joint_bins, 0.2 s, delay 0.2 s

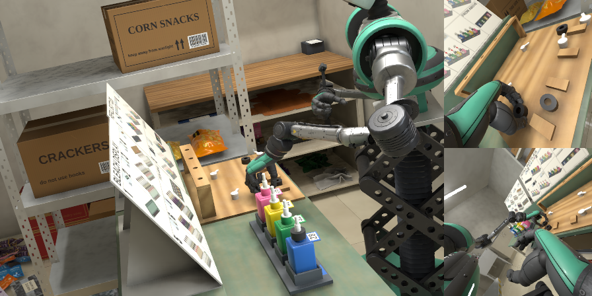R joints -27 12 -2 139 95 -80 14, 197 -5 183, -59 80 -1, 80 59 -1, 51, tips 15 14 124, 24 80 126, 6 80 125, -10 40 66, -21 39 60. L joints 9 70 -25 125 40 -53 36, 433 254 25, 0 0 -100, -97 23 0, 26, tips 15 -24 125, 23 -65 126, 6 -65 126, -10 -41 57, -22 -41 52. Torso joints 255. Base. Camera 200 1676 707, 22 -91 -34, -97 -17 -17

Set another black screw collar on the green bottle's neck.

128 128 128 127 128 128 128 135 128 128 128 128 128 128 128 128 128 128 128 128 128 128 128 116 145 148 142 124 108 177 31 128 128 128 128 128 128 128 128 128 128 128 128 128 128 128 129 128 128 128
